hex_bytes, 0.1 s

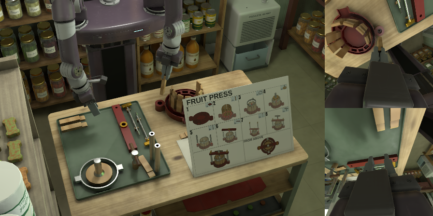R -261 1193 1228, 27 96 7, -32 2 95, 31. L 20 1133 1367, -13 99 -4, -92 -10 37, 7. Base. Camera 2173, 0 69 72, 100 -1 0

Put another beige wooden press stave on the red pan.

93883684D7F88BE802AAE7CA7C381B84A7BA85AFFF800800800
